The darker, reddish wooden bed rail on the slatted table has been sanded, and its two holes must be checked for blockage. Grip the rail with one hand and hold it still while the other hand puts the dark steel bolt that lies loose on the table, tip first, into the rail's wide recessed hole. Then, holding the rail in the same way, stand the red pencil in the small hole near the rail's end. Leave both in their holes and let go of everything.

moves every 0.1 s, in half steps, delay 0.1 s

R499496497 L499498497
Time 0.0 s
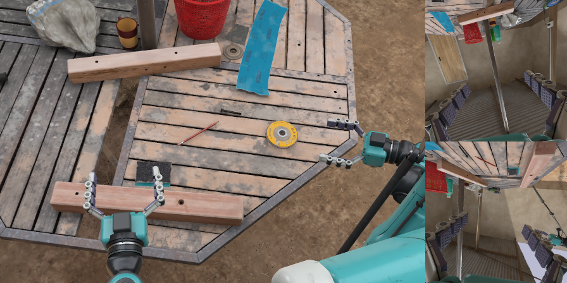C558 R588744408407519531466489406116e617654345 L464700357489508599401503489116e542647236

R499502497 L499502497
R499514497e500518500 L499514497e500516500
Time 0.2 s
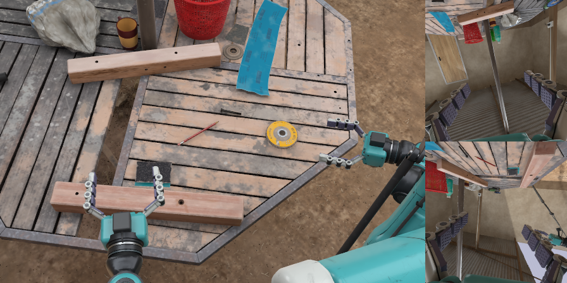C558 R588744408407519531466489406116e617654345 L464700358489508599401503489116e542647236

R499530497e500534500 L500530496e500536500
R501548498e502550501 L500548496e499548502
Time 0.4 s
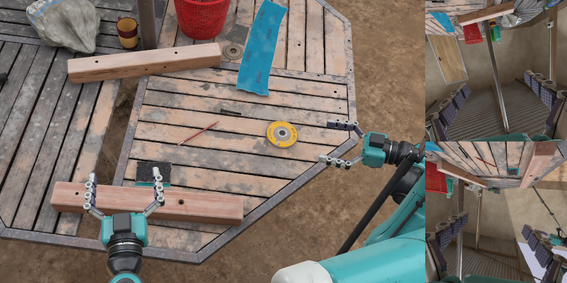C558 R588746408407519531466489406116e617655346 L464701358489508599401503489116e542647236

R501556498e507558508 L500558496e492548507
R499558497e507558508 L499558497e491548509
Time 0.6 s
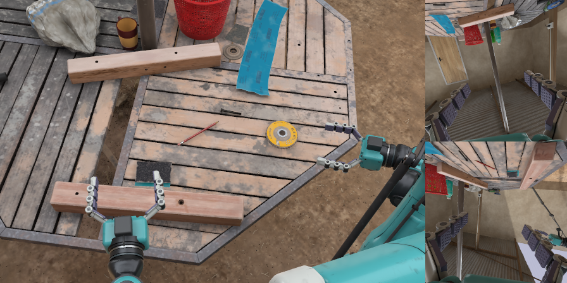C558 R588752408407519531466489406116e618662346 L464707357489508599401503489116e541653237

R499552497e503554504 L499554497e495550504
R500550496e500552500 L499550497e497552501
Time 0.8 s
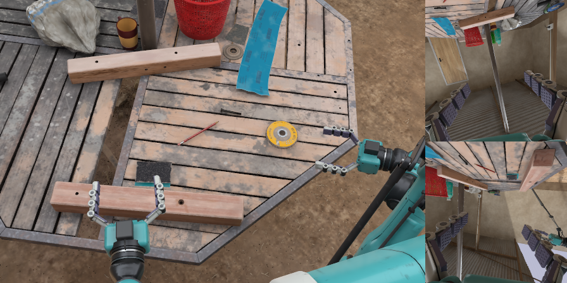C558 R588756408407519531466489406116e618664347 L464711358489508599401503489116e541655237

R500548496e500552500 L500548496e500552500
R500548496e500552500 L500548496e500552500
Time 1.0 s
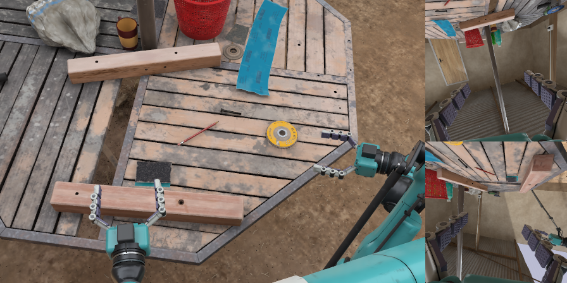C558 R588761408407519531466489406116e618671347 L464717357489508599401503489116e541661237

R499546497e498550499 L499546497e501552498
R499538497e493544492 L499540497e506554494
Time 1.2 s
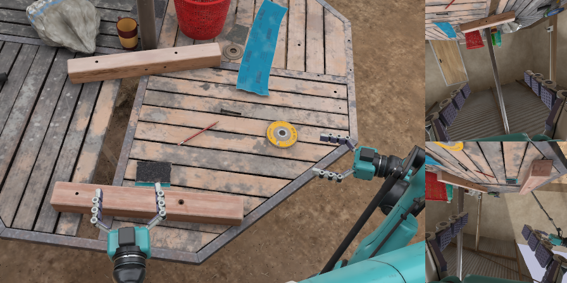C558 R588765408407519531466489406116e618673347 L464720357489508599401503489116e541664237

R499522497e491532488 L499524497e509546491
R499508497
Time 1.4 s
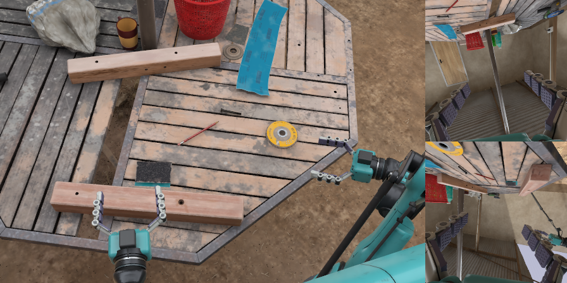C558 R588768408407519531466489406116e618677346 L464724358489508599401503489116e541668237

hold
hold
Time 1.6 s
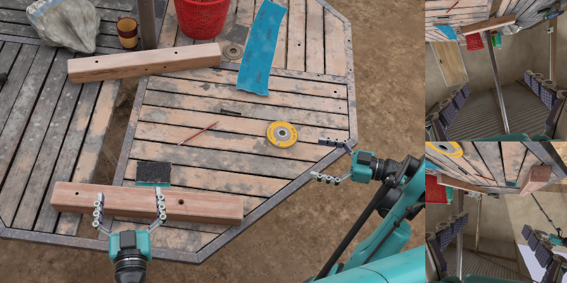C558 R588769408407519531466489406116e617679345 L464724357489508599401503489116e542672236

hold
R483502514510490490500 L493512505491504509500
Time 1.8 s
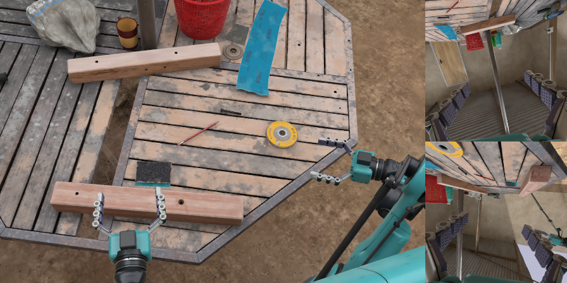C558 R588769408407519531466489406116e617679345 L464724358489508599401503489116e542672236

R467506532519478478500 L486528513479508521500
R445510554531462465500 L478546524468514533500
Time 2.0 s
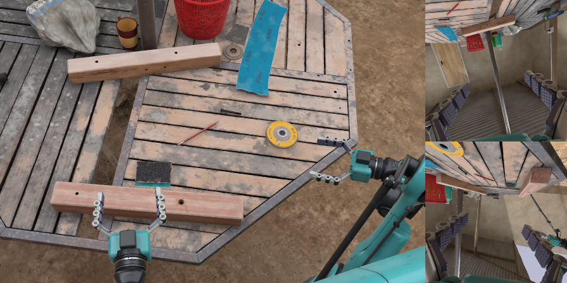C558 R587769409407521529469493405116e616679345 L464725358490511599401500490116e542672236

R431514567541452459500 L474556531460518540500
R425514573548444454500 L471562532454522543500
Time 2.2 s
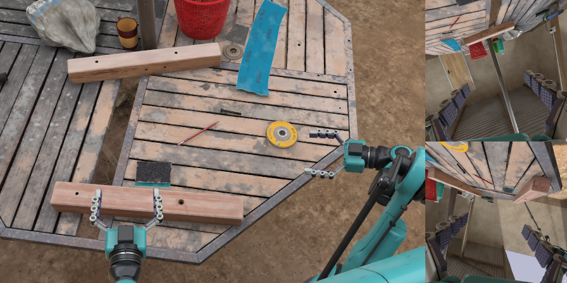C558 R582770414406528520480504402116e613679347 L462730361492519598401489494116e539670239

R427514574553440454500 L471564532451524544500
R427512574555436457500 L469564531451528544500
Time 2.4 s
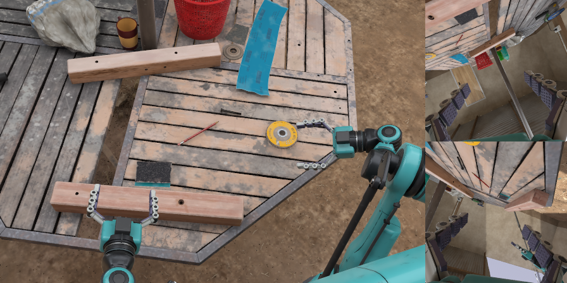C558 R574772422409542506504524403116e606679350 L459737365496535594404473506116e532668244

R429514575556434460500 L469562531452528542500
R429514575555432462500 L469560531452530542500
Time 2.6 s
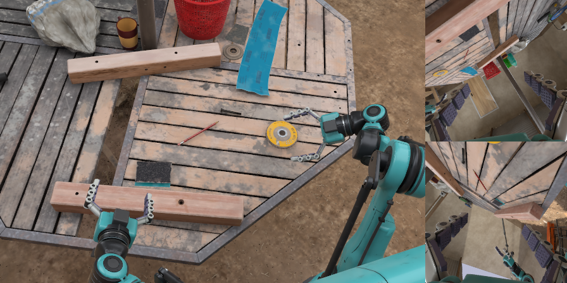C558 R568774429415552496526537411116e602680353 L456743368498547588409462519116e526667248

R429516575556428465460 L472560530452530542500
R430516573555426466460 L473560528452532542500
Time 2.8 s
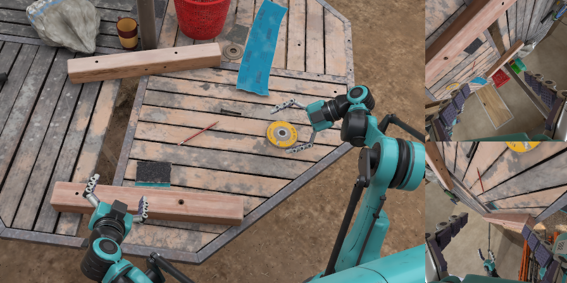C558 R564775434421560490543544421116e600681355 L455747370499556583415456529116e524667250

R432516574556424469460 L471560527452532542500
R433518573553422470500 L470562529452534542500
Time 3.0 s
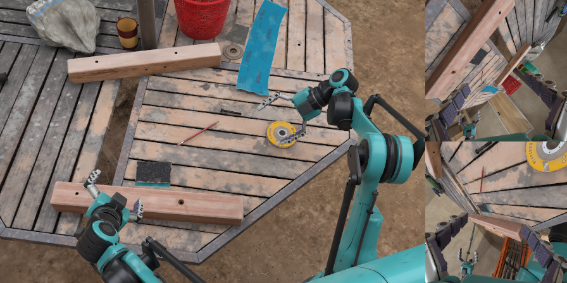C558 R558777441430569483563550441114e596683359 L452752373499567574424451543116e520667255

R433518573552418472460 L470562529452534542500
R435520572548416474463 L470560529452534542500
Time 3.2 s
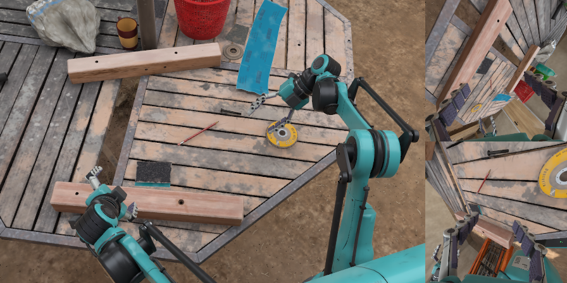C558 R552779447441578479579551466069e592686363 L450758375497577564436450558116e515667260

R437520573546414475500 L469560527453532540500
R438524571543412476500 L469560527454532543500
